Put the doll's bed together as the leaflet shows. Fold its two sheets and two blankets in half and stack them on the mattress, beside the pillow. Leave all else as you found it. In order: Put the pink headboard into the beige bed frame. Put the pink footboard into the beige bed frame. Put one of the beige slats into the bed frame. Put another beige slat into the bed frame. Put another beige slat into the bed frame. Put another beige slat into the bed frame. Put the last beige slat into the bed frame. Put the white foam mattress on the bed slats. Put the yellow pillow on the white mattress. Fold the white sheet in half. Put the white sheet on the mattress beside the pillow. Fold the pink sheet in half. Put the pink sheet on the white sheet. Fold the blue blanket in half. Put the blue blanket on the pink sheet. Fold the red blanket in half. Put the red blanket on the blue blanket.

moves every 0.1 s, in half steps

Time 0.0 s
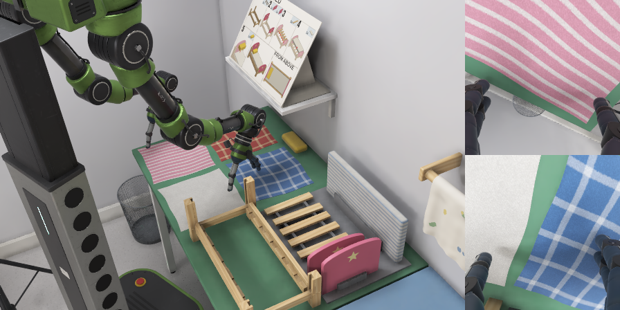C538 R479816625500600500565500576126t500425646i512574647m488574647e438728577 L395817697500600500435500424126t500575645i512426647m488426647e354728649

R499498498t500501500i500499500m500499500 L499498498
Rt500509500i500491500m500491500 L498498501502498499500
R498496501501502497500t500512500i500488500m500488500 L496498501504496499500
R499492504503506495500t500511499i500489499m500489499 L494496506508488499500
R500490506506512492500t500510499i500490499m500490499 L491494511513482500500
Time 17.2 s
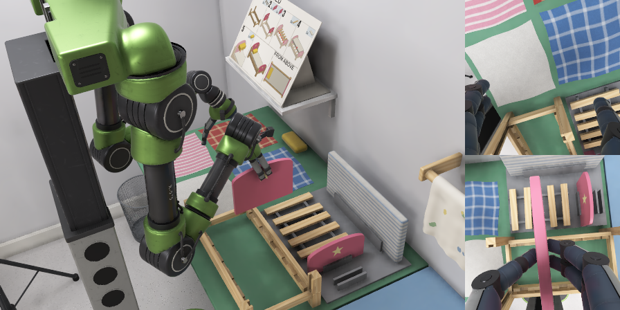C538 R494747549531594514542499409006t500488645i512511647m488511647e438734464 L467767617500600500600500499126t500575645i512426647m488426647e386734563

R397486565
R399488565
R399494565
R399500563
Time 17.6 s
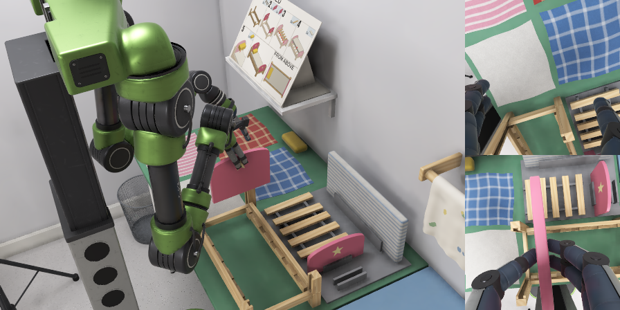C538 R477746561531594514542499409006t500488645i512511647m488511647e443735465 L467767617500600500600500499126t500575645i512426647m488426647e386734563

R405508557
R418512550
R436512536
R456510525
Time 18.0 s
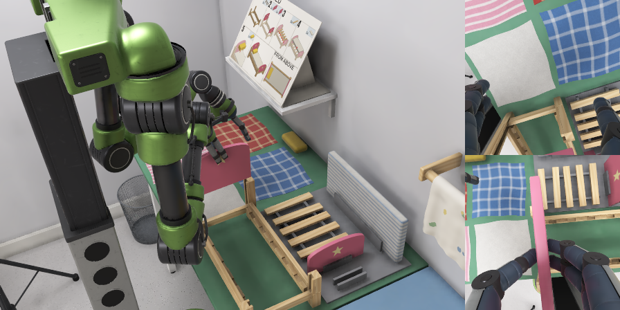C538 R463748570531594514542500409006t500488645i512511647m488511647e446735470 L467767617500600500600500499126t500575645i512426647m488426647e386734563

hold
R489502504
hold
hold
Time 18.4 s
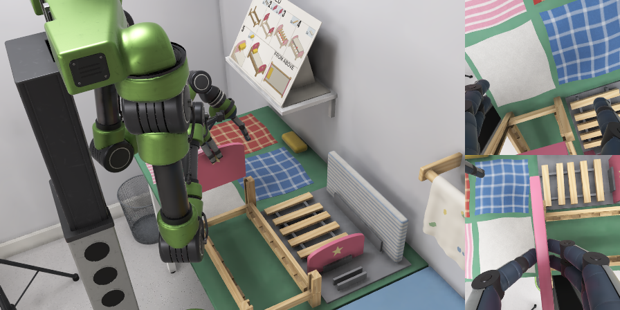C538 R460749572531594514543500410006t500488645i512511647m488511647e446735471 L467767617500600500600500499126t500575645i512426647m488426647e386734563

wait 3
R499498498
hold
Rt500520490i500481491m500481491
R499498496
hold
hold
R499498498
R499500498
R501504497
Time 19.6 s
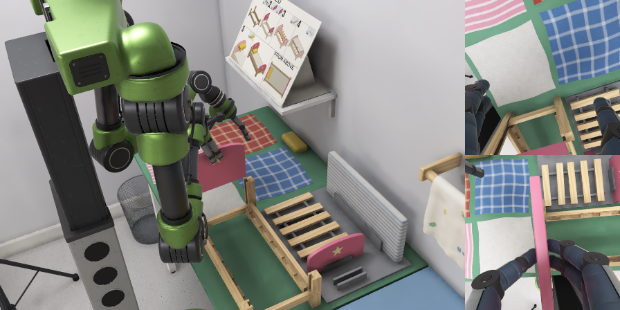C538 R460749571531594515543500410006t500488645i512511647m488511647e446735470 L467767617500600500600500499126t500575645i512426647m488426647e386734563

R501508497
R501510497
R501510497
R499508498
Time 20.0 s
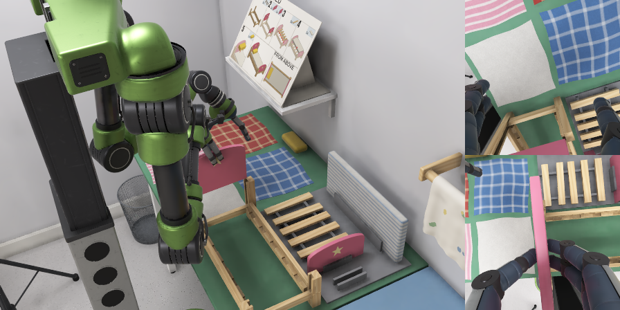C538 R461751571531594515543500410006t500488645i512511647m488511647e446735469 L467767617500600500600500499126t500575645i512426647m488426647e386734563

R499504498
hold
hold
hold
R497498499499502498500
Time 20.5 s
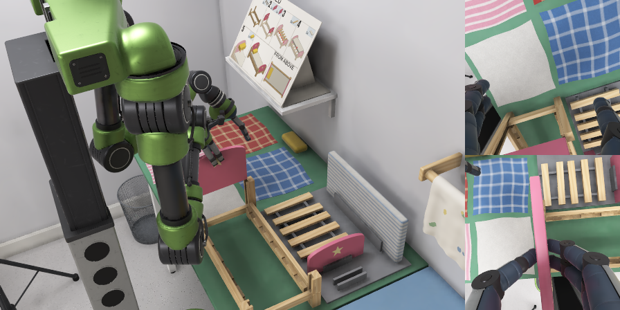C538 R461751571531594514543500409006t500488645i512511647m488511647e446735469 L467767617500600500600500499126t500575645i512426647m488426647e386734563

R498500501497502499500
R496500501497502497500
R496500501495502497500
R496500501
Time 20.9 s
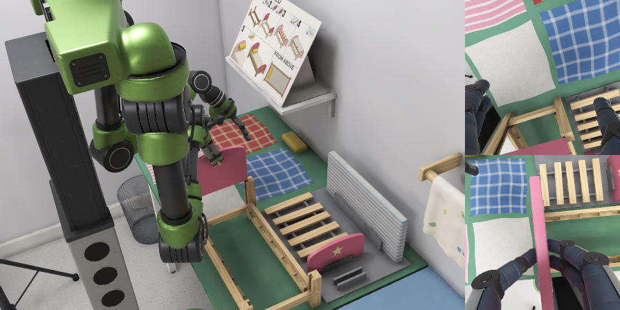C538 R461752572532594512541497409006t500488645i512511647m488511647e446735470 L467767617500600500600500499126t500575645i512426647m488426647e386734563

R498504501497502499500
R500510500
R499512498
R499514496
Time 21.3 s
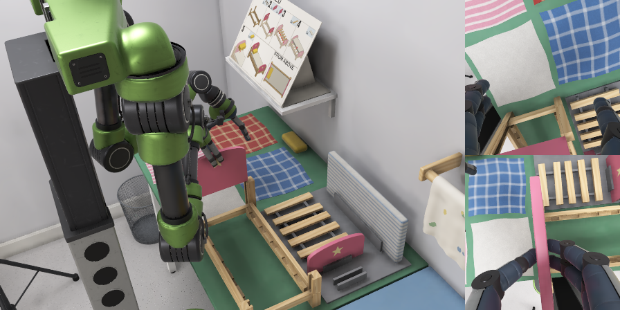C538 R461753572533594511541497409006t500488645i512511646m488511646e446735471 L467767617500600500600500499126t500575645i512426647m488426647e386734563

R499498496
hold
hold
hold
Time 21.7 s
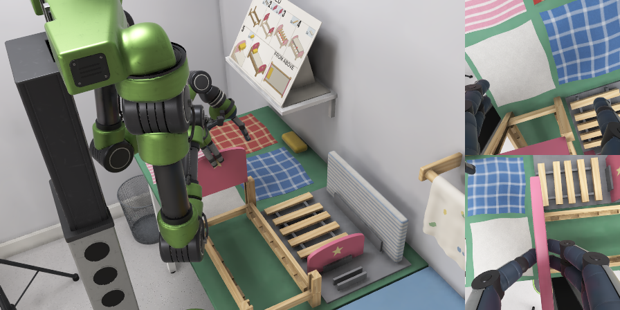C538 R461753572533594511541497409006t500488645i512511647m488511646e446735471 L467767617500600500600500499126t500575645i512426647m488426647e386734563

hold
R497496499
hold
R497496497501500497500
hold
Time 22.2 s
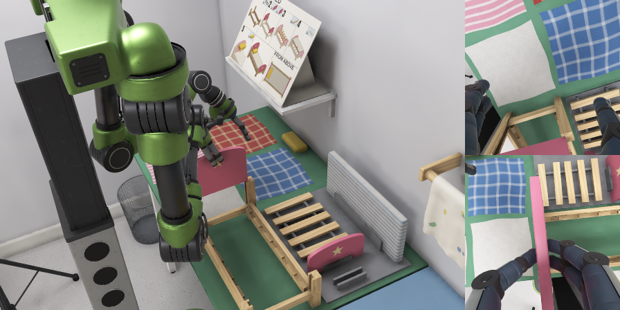C538 R461753572533594511541497409006t500488645i512511647m488511646e446735471 L467767617500600500600500499126t500575645i512426647m488426647e386734563

R497500497
R497504499
R499506498
R499508498
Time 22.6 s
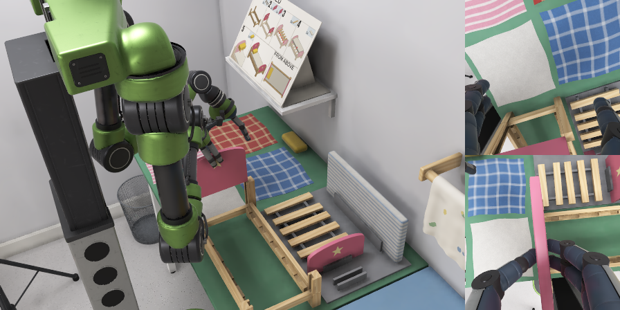C538 R460753572534594511541497409006t500488645i512511646m488511646e446735470 L467767617500600500600500499126t500575645i512426647m488426647e386734563

R499498498
hold
hold
hold
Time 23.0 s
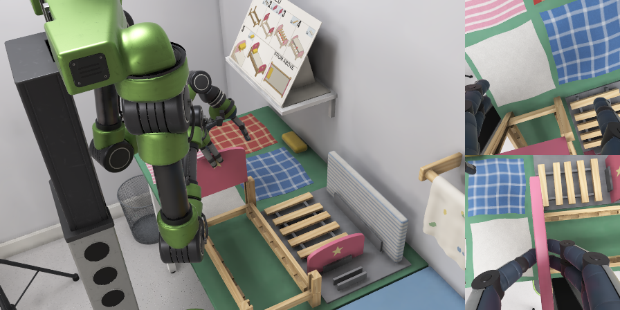C538 R461753572534594511541496409006t500488645i512511646m488511646e446735470 L467767617500600500600500499126t500575645i512426647m488426647e386734563

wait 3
R499498498
hold
R499500498
R499502496
R499506496
R499506498
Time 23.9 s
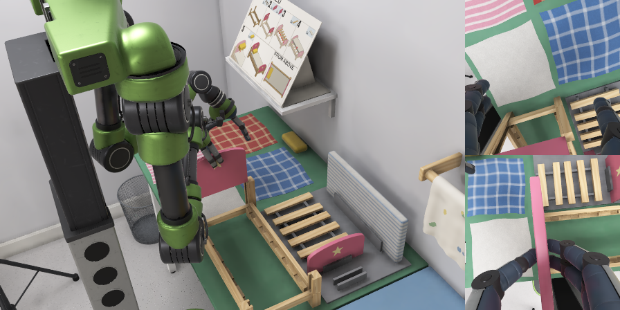C538 R461754571534594511541496409006t500488645i512511647m488511646e446735470 L467767617500600500600500499126t500575645i512426647m488426647e386734563

R497506499t500519491
R497504499
R497504499
R499506498
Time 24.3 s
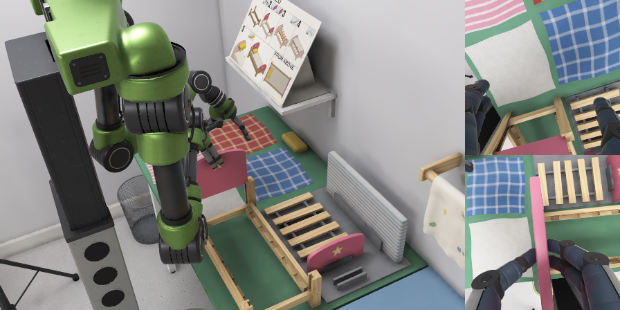C538 R461755572534594511541497409006t500488645i512511646m488511646e446735470 L467767617500600500600500499126t500575645i512426647m488426647e386734563

R499506498
R499506498
R497506499
R497506499
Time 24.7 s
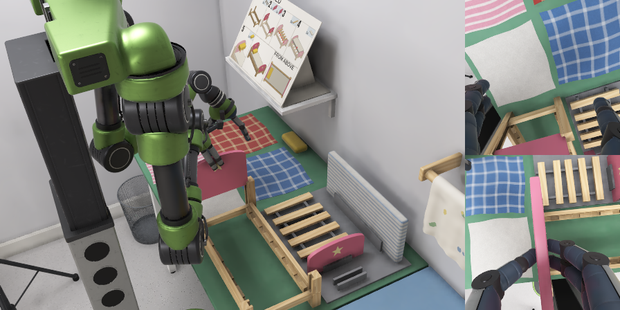C538 R461756572533594511541496409006t500488645i512511646m488511646e446735469 L467767617500600500600500499126t500575645i512426647m488426647e386734563

hold
hold
hold
hold
R499500496
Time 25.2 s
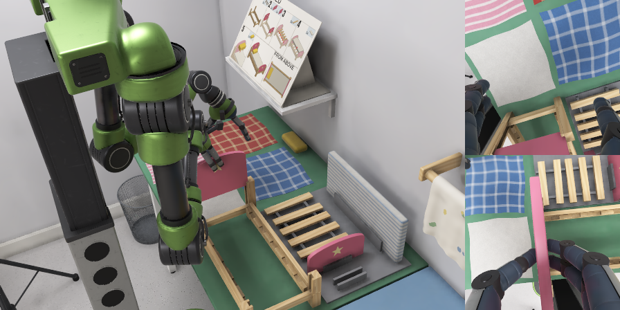C538 R461757572534594511541497409006t500488645i512511646m488511646e446735469 L467767617500600500600500499126t500575645i512426647m488426647e386734563

R499504496
R499508498
R499510498
R499510498
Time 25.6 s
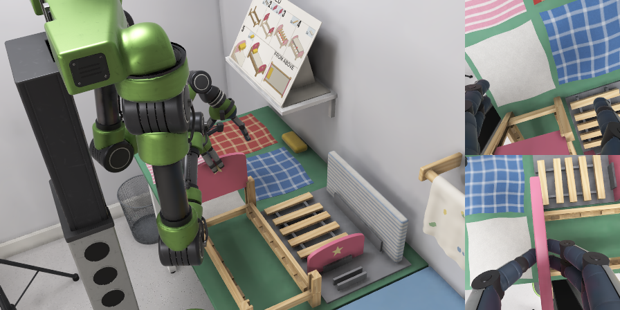C538 R461758571534594511541496409006t500488645i512511646m488511646e446735468 L467767617500600500600500499126t500575645i512426647m488426647e386734563

R497512499
R497512499
R497512499
R499512498
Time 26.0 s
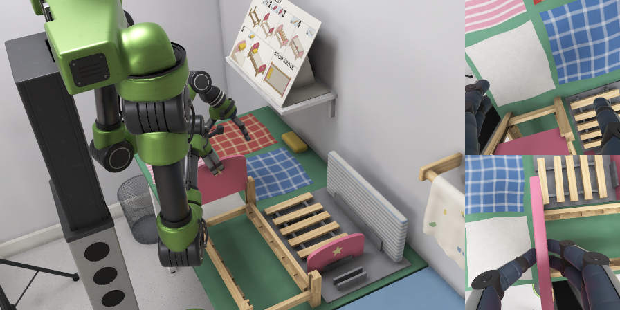C538 R461761572534594511541496409006t500488645i512511646m488511646e446735467 L467767617500600500600500499126t500575645i512426647m488426647e386734563

R499514498
R499514498
R499512498
R497512499
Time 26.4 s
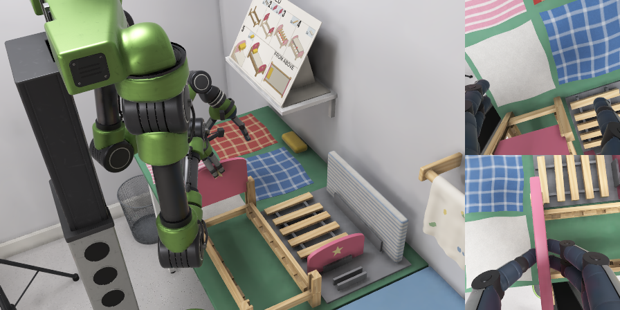C538 R461763572534594511541497409006t500488645i512511647m488511646e446735466 L467767617500600500600500499126t500575645i512426647m488426647e386734563

R497512499
R497514499
R499514498
R499512498
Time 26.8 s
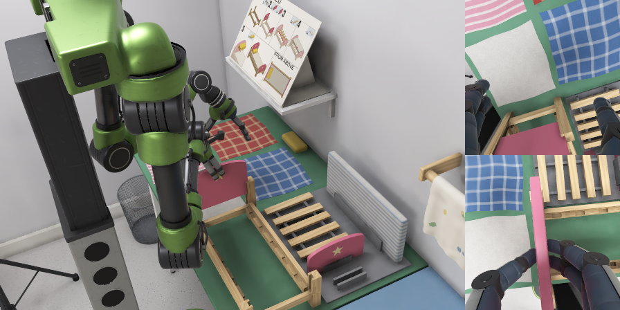C538 R461766572534594511541496409006t500488645i512511646m488511646e446735466 L467767617500600500600500499126t500575645i512426647m488426647e386734563

R499512498
R499512498i500480490
R499512498
R499512498
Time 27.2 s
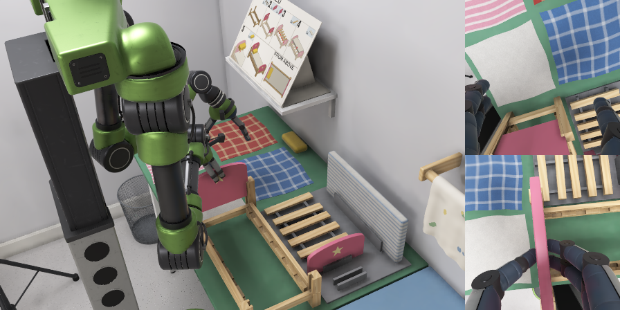C538 R461768572533594511541496409006t500488645i512511646m488511646e446735465 L467767617500600500600500499126t500575645i512426647m488426647e386734563

R497512499
R497514499
R497514499
R499514498
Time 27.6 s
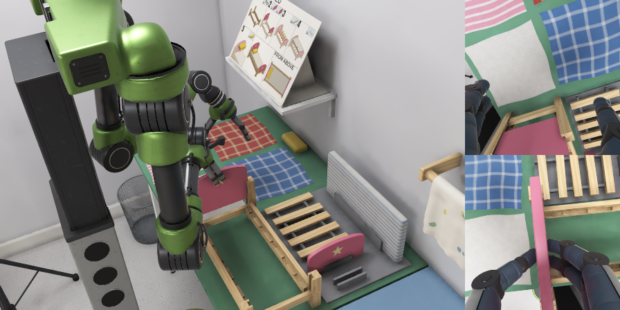C538 R461771572534594511541496409006t500488645i512511646m488511646e446735465 L467767617500600500600500499126t500575645i512426647m488426647e386734563

R499512498
R499512498
R499512498
R499512498
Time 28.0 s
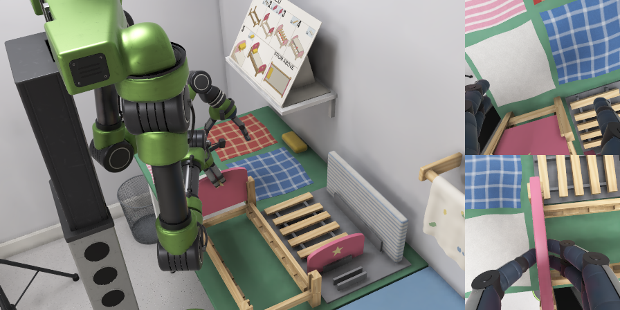C538 R461773572534594511541497409006t500488645i512511646m488511646e446735464 L467767617500600500600500499126t500575645i512426647m488426647e386734563

R499512498
R497514499
R497514499
R499514498
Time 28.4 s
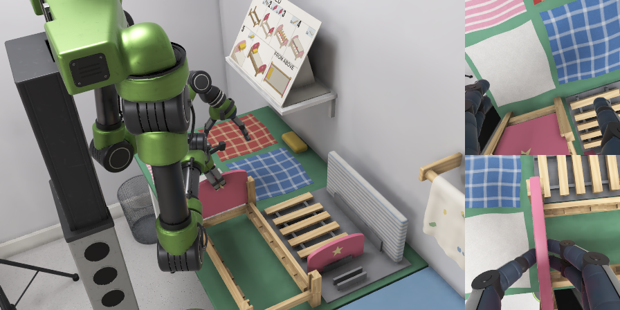C538 R461776572534594511541497409006t500488645i512511646m488511646e446735464 L467767617500600500600500499126t500575645i512426647m488426647e386734563

R499512498
R499512498
R499512498
R499514498
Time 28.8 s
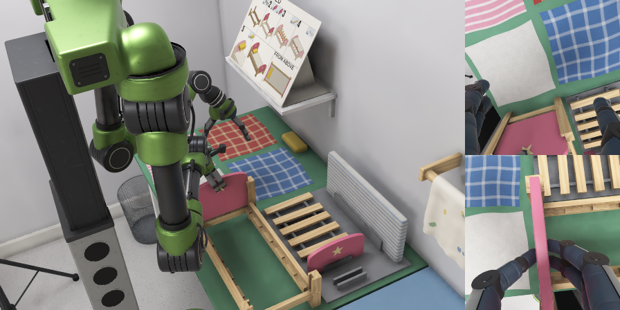C538 R461778572534594511541497409006t500488645i512511646m488511646e446735463 L467767617500600500600500499126t500575645i512426647m488426647e386734563

R499512498
R497512499
R497512499
R499510498
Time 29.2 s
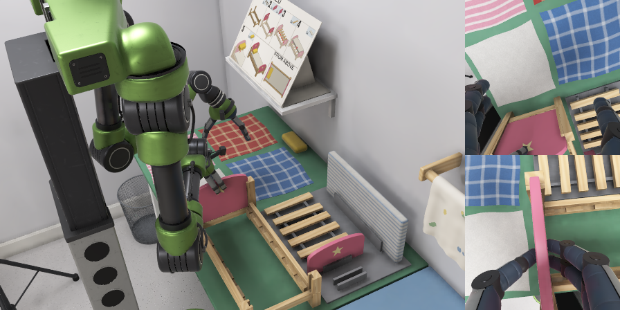C538 R461780572534593512541497409006t500488645i512511646m488511646e446735463 L467767617500600500600500499126t500575645i512426647m488426647e386734563

R499510498
R499498498
hold
hold
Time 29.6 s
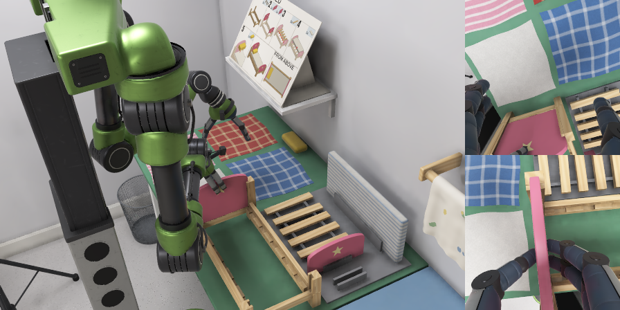C538 R461780572534594511541497409006t500488645i512511646m488511646e446735463 L467767617500600500600500499126t500575645i512426647m488426647e386734563

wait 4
R499502496
R499506496
R499510496
R499510498
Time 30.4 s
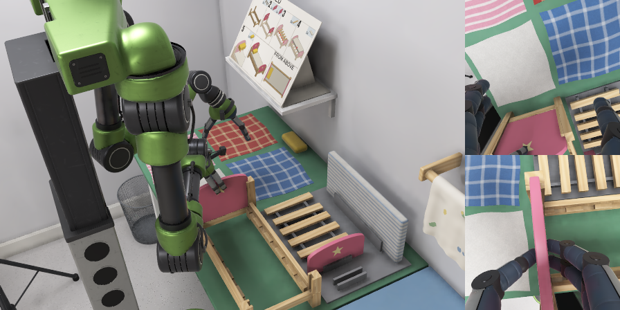C538 R461780572534593512541497409006t500488645i512511646m488511646e446735463 L467767617500600500600500499126t500575645i512426647m488426647e386734563

hold
hold
R499510496
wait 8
R500498500500500500500
hold
hold
hold
R499498498
hold
hold
hold
Rt500514494i500485493m500485493
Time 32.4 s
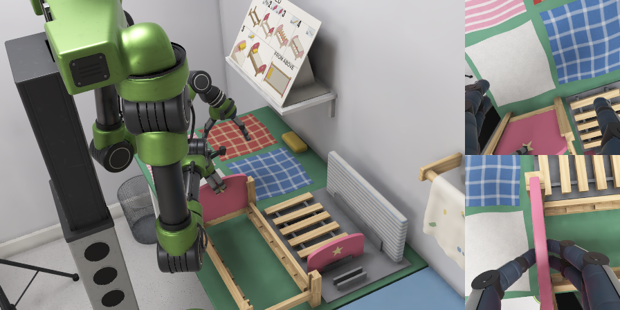C538 R461780572534593512541497409007t500487645i512511646m488511646e446735463 L467767617500600500600500499126t500575645i512426647m488426647e386734563

Rt500505498i500495498m500495498
Rt500499500i500501500m500501500
Rt500498500i500502500m500502500
Rt500497500i500503500m500503500
Rt500497500i500504500m500504500
Rt500490500i500510500m500510500
hold
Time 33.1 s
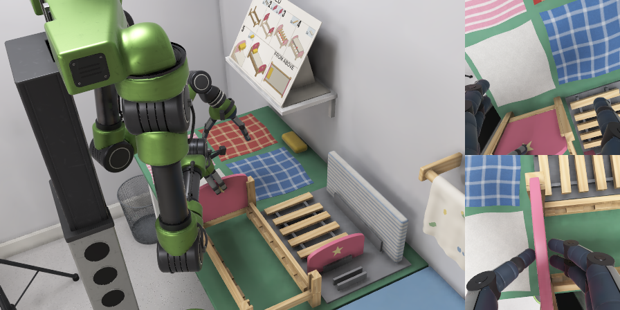C538 R461780572534593512541497409019t500481645i512517647m488517647e446735463 L467767617500600500600500499126t500575645i512426647m488426647e386734563

hold
Ri500503500m500503500
hold
hold
R499496498t500499500i500502500m500501500
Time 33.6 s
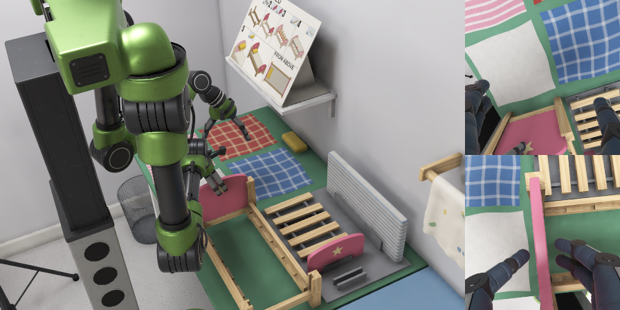C538 R461780572534593512541497409032t500475645i512524647m488524647e446735463 L467767617500600500600500499126t500575645i512426647m488426647e386734563

R499488496
R501462496498500501500i500501500m500501500
R504438494
R514420491
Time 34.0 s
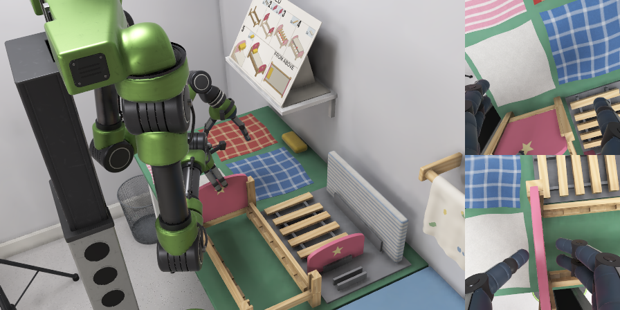C538 R461773571533594511541497409034t500474645i512525647m488525647e446735464 L467767617500600500600500499126t500575645i512426647m488426647e386734563

R528422482
R551440470
R575464459
R594486448
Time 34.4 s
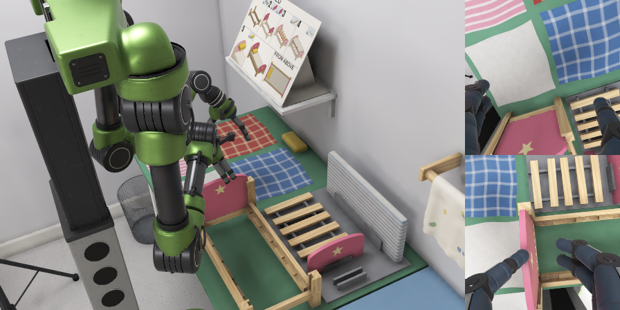C538 R470764566533594511541497409034t500474645i512525647m488525647e445735463 L467767617500600500600500499126t500575645i512426647m488426647e386734563

R603498443
R608504439
R610508438
R610508438
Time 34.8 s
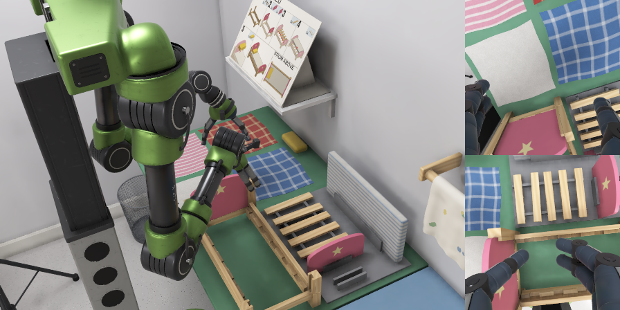C538 R489765556533594512541497409034t500474645i512525647m488525647e439734460 L467767617500600500600500499126t500575645i512426647m488426647e386734563

R610508438
R610508438
R610508438498500501500
R610508438
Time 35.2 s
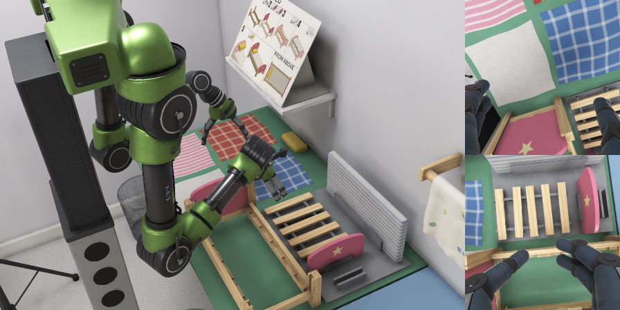C538 R507766546532594511541497409034t500474645i512525647m488525647e436734464 L467767617500600500600500499126t500575645i512426647m488426647e386734563

R610508438
R610510438
R608514439
R603524443
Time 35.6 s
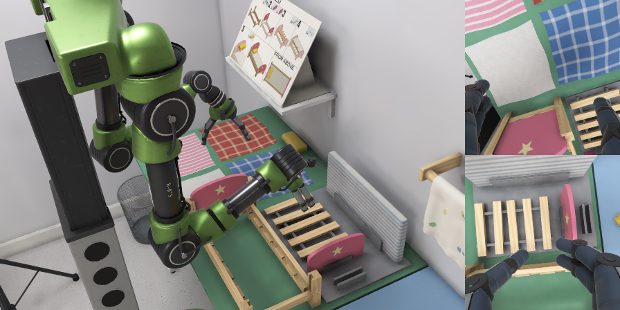C538 R526769536532594511541497409034t500474645i512525647m488525647e441735471 L467767617500600500600500499126t500575645i512426647m488426647e386734563

R596538447
R586560453
R574576457
R561582463
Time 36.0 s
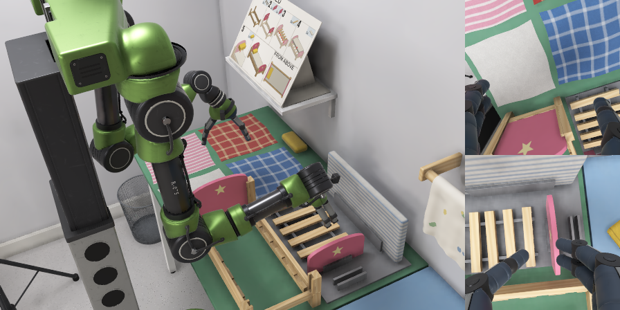C538 R541779528532594511541497409034t500474645i512525647m488525647e449735475 L467767617500600500600500499126t500575645i512426647m488426647e386734563

R551578470
R537562477
R527542485
R512522492
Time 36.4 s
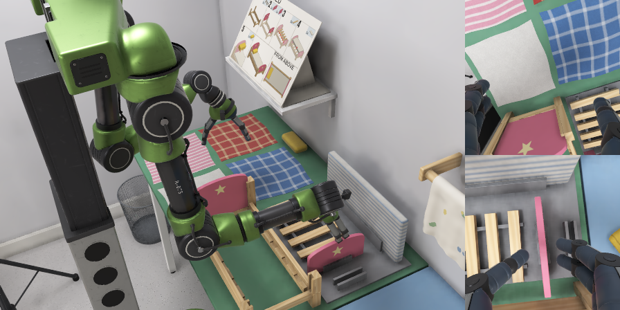C538 R547789524532594511541496409034t500474645i512525647m488525647e453735477 L467767617500600500600500499126t500575645i512426647m488426647e386734563

hold
R499502498
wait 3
R499504498t500505500i500495500m500495500
R499510498
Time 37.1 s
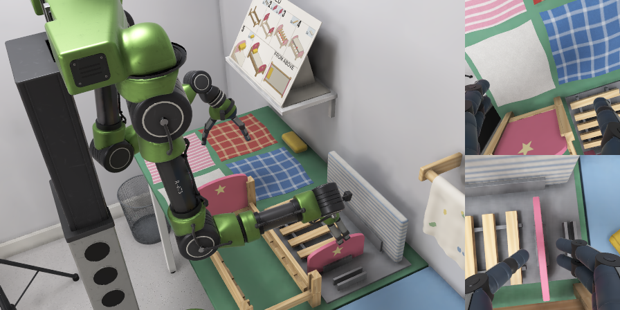C538 R547790524533594511541496409032t500475645i512524647m488524647e454735477 L467767617500600500600500499126t500575645i512426647m488426647e386734563

R498522501t500502499i500498499m500498499
R498534501t500508498i500493498m500493498
R498546501t500502500i500498500m500498500
R498554501t500506499i500495499m500495499
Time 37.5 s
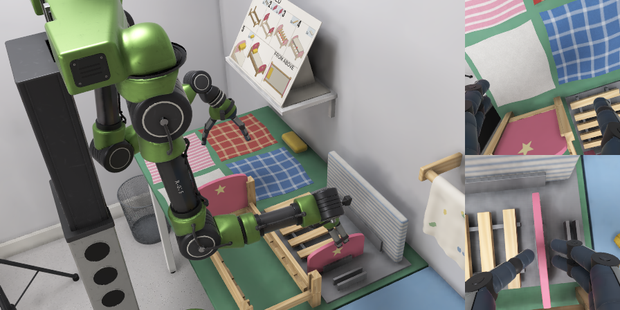C538 R547795524532594511541496409019t500482644i512518646m488518646e454735477 L467767617500600500600500499126t500575645i512426647m488426647e386734563

R498554501t500497501i500502501m500502501
R498550501
R498538501502498499500
R498526501
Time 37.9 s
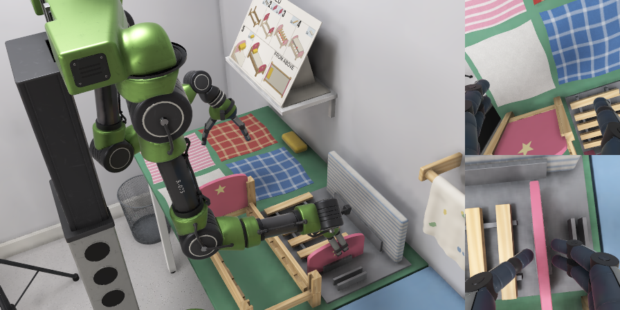C538 R548804524532594511541496409023t500480645i512519646m488519646e455735477 L467767617500600500600500499126t500575645i512426647m488426647e386734563

hold
R497504499500500500500
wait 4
R498500501
hold
hold
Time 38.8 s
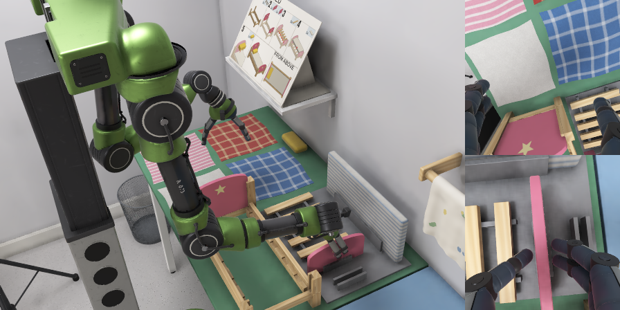C538 R547806524532594511542497409023t500479645i512520646m488519647e456735477 L467767617500600500600500499126t500575645i512426647m488426647e386734563

hold
Rt500504500i500495500m500495500
hold
Rt500504500i500495500m500495500
Rt500504500i500495500m500495500
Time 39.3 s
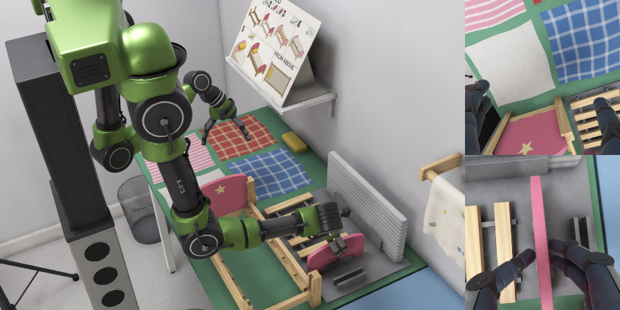C538 R547806524532594511542497409014t500483645i512515647m488515647e456735477 L467767617500600500600500499126t500575645i512426647m488426647e386734563

Rt500504500i500495500m500495500
Rt500504500i500495500m500495500
Rt500499500i500495500m500499500
Rt500507497i500494497m500494497
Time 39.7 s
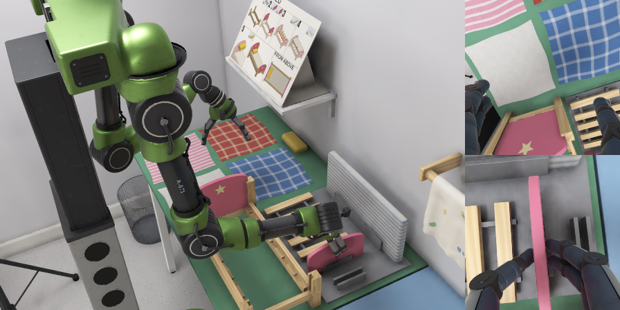C538 R547806524532594511542497409010t500484646i512511647m488511647e456735477 L467767617500600500600500499126t500575645i512426647m488426647e386734563

Rt500516492i500489494m500488494
Rt500523488i500484492m500483492
hold
Rt500521490
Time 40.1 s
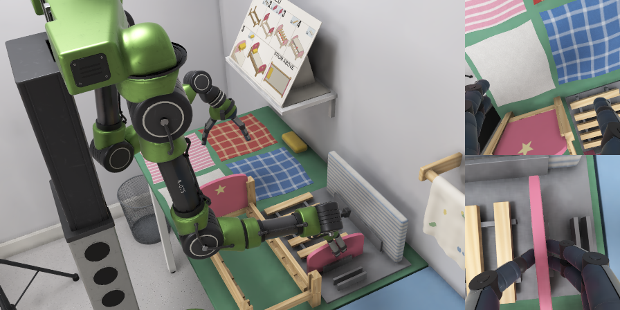C538 R547806524532594511541497409006t500487644i512510646m488510646e456735477 L467767617500600500600500499126t500575645i512426647m488426647e386734563

Rt500520490
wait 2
R497488499
R497478499
R497458499
